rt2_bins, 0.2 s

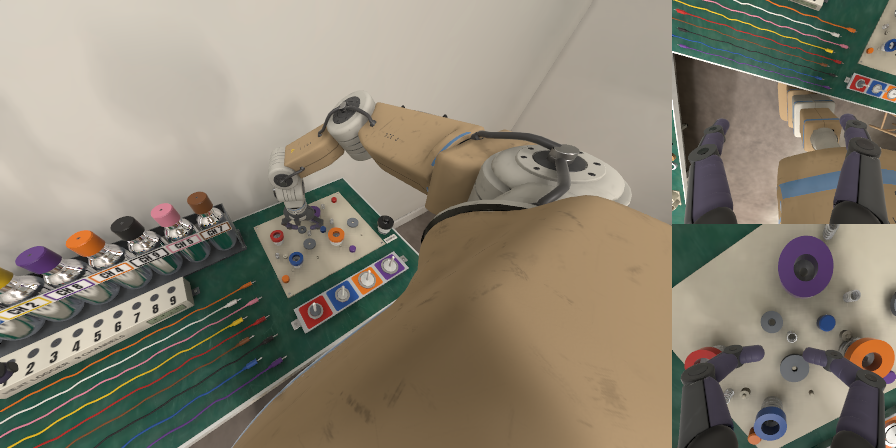R 467 -356 46, 11 -18 -98, -78 -62 3, 40, tips 0 -29 131, 0 28 131. L 294 183 448, 0 0 -100, 0 -100 0, 126, tips 0 75 146, 0 -74 147. Base. Head -49 51. Camera 68 -59 666, 41 -48 -77, -76 -65 0

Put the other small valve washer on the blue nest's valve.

0 141 122 116 136 133 151 174 128 128 128 128 128 128 128 128 128 128 128 128 0 128 128 128 128 128 128 128 128 128 128 128
